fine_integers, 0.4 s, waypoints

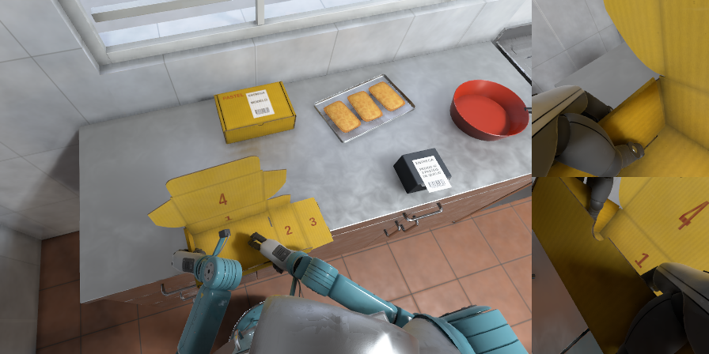R 314 -18 904, 16 16 -97, 83 51 22, 96, tips 16 -8 123, 21 106 124, 4 107 125. L 367 183 922, 34 -7 -94, -23 -97 -1, 1, tips 26 -39 123, 23 -58 125, 4 -53 123. Base. Camera 147 39 1777, 43 -13 -89, -26 -97 1
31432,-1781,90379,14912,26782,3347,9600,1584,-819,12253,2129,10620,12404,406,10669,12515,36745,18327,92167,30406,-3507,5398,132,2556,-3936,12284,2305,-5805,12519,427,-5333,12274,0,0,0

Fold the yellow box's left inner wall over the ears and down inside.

30759,-1976,90163,15660,26928,2521,8358,1553,-807,12254,2131,10573,12454,318,8879,12812,37320,18346,92262,30276,-4034,5365,0,3027,-6637,10886,1986,-3818,11621,479,-4973,12081,1,-41,1
